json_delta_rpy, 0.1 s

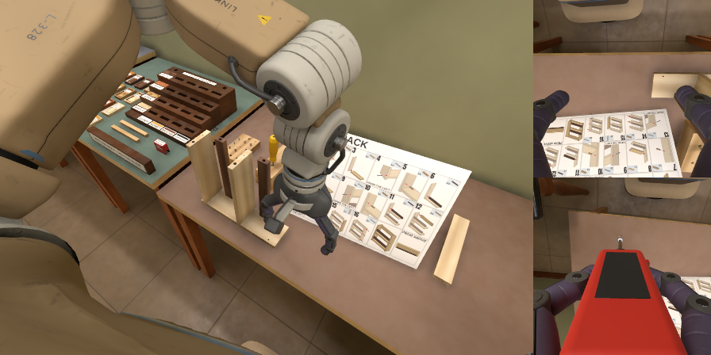R 330 -257 391, 0 0 -100, -1 100 0, 34, tips 0 -27 145, 0 24 146. L 316 118 296, 0 -1 -100, 2 100 -1, 101, tips 0 59 146, 0 -59 146. Base. Camera 83 39 715, 57 35 -74, 52 -86 0

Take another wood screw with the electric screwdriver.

{"right": {"position": {"x": -0.3, "y": -0.3, "z": 0.0}, "grip": 0.15}, "left": {"position": {"x": -0.3, "y": -0.3, "z": 0.1}, "grip": 0.81}, "base": {"forward": 0.3, "left": 0.3, "turn_left": 0.0}}
